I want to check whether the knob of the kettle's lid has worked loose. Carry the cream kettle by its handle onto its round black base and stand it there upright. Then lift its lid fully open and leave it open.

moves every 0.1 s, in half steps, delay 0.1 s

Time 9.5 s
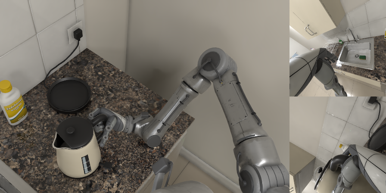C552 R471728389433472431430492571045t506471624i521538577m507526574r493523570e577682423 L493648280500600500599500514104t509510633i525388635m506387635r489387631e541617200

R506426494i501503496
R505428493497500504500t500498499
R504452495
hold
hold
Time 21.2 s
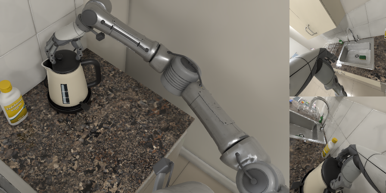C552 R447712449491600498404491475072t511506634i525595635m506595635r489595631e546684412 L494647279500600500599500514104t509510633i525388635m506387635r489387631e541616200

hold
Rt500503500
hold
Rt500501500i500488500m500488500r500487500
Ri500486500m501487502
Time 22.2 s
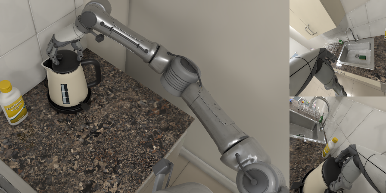C552 R447713449491600498404491475063t511503634i525581635m506582635r489582632e546684412 L493648279500600500599500514104t509510633i525388635m506387635r489387631e540616200

hold
hold
Rm500483495
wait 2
R502510499498500505500
R499512498498500508500
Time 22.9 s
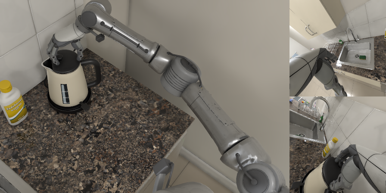C552 R447712449491600498404491475063t511503634i525581635m506583636r489582632e546684412 L493647279500600500599500514104t509510633i525388635m506387635r489387631e540616200

R496514497496500514500
R495514498493500517500
R497516499493500520500i499500500
R500516500494500522500
R503514501493498524500i498501500
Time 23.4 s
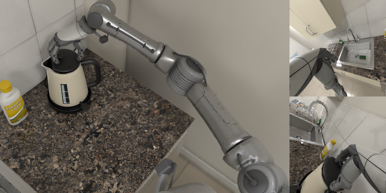C552 R447711449481598496405481476063t511503634i525581635m506582635r489582632e552686415 L494647279500600500599500514104t509510633i525388635m506387635r489387631e540616200

R505512502491498525500
R503514501491500521500
Ri501500501
hold
R494520497
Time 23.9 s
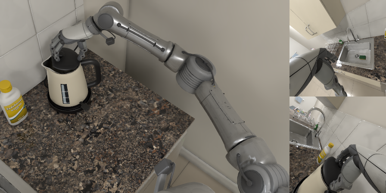C552 R448710449472596493407471477063t511503634i524582636m507583636r489582632e558687418 L494647279500600500599500514104t509510633i525388635m506387635r489387631e540617200

R496518497497498506500i501499500
R500514500495498512500t502513501i501500500m500490498e515508506
R505506502493498520500
R513500502491498530500
R520494503490498537500
R522492504490500540500t502513500
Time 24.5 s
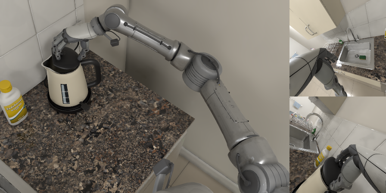C552 R449708449457590489413455477063t511504634i525583636m506583636r489582632e568688421 L493648279500600500599500514104t509510633i525388635m506387635r489387631e540616200

R524492503488500541500
R524492503488498541500
R524494503490498540500e535572502
R522498504490500540500t501507500e526578497
R522500504488500541500
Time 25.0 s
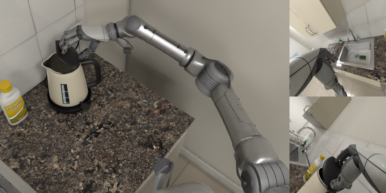C552 R454704451430569482433427482058t512508634i525582636m507584636r489582632e580702424 L493648279500600500599500514104t509510633i525388635m506387635r489387631e540617200

R522500504488500541500t501504500m500493499
R522502504490500540500m500494499
R522504502489500538500t500502500
R520506503489500538500
R520508503489500538500t500503500
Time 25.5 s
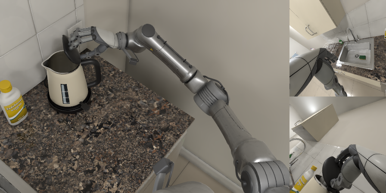C552 R458703452411540477462408490056t512510634i525582636m507584636r489582632e580724418 L493647279500600500599500514104t509510633i525388635m506387635r489387631e540617200

R520508503489500538500t501504500m500496499e466568462
R517510502491500537500e464556463
R514508501492500532500t501504500e461544466
R510508501493500524500e464532472
R506506499494500519500
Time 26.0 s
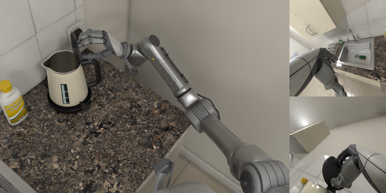C552 R462703453404511475489401497054t513513634i525583636m507585636r489582632e574738410 L493647279500600500599500514104t509510633i525388635m506387635r489387631e540616200

Rm500497500
R501500497498500505500
hold
hold
R500492496t500501500m500497499
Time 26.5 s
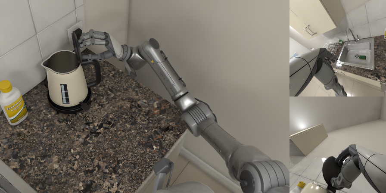C552 R463704453403507475493400498054t513514633i525582636m508587637r489582632e572739409 L493647279500600500599500514104t509510633i525388635m506387635r489387631e540616200

R503484496t500501500m500499500
R513476500t500501500i500501500m500501500r500501500
R530470504501500502500t500500499m500502500
R549464510502500495500t499497500i500505499m500504499r500506500
R562454514504500486500t499494501i500509500m499506499r500509500
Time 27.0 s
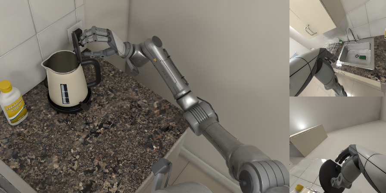C552 R468699454404509475491400498057t512513633i525584636m508588637r489584632e577738411 L493648279500600500599500514104t509510633i525388635m506387635r489387631e540616200

R572444516506500478500t499491501i500511500m499508499r500511500e586446545
R574438515507500471500t498490500i500511500m499509499r500511500
R560448511506498474500t498490499i500510499m500509499r500511500
R542460507506498481500t499494500
R520480503503500489500t500498500
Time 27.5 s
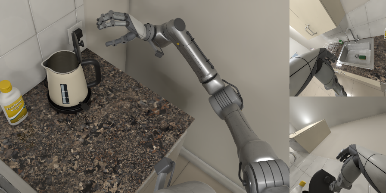C552 R484687458408530476471405492086t510499633i525601635m507601635r489601632e598723420 L494647279500600500599500514104t509510633i525388635m506387635r489387631e540616200

R506492499t500501500
Rt500502500
hold
hold
hold
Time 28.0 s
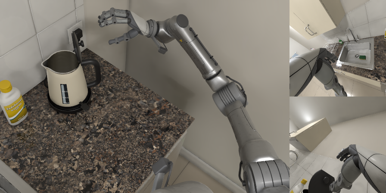C552 R484686459408532476469405492085t510500634i525601635m507602635r489602632e599721421 L493648279500600500599500514104t509510633i525388635m506387635r489387631e540616200

hold
R503498496
hold
hold
hold
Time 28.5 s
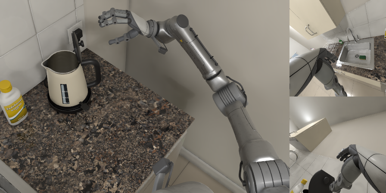C552 R484686459408532476469405492085t510500634i525601635m507602635r489602632e599722421 L493648279500600500599500514104t509510633i525388635m506387635r489387631e540616200

hold
hold
R504496498
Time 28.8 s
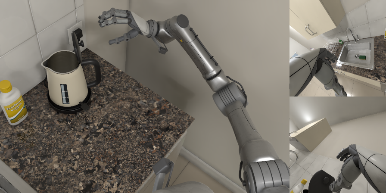C552 R484686458408532476469405492085t510500634i525601635m507602635r489602632e599722421 L493648279500600500599500514104t509510633i525388635m506387635r489387631e540616200

done
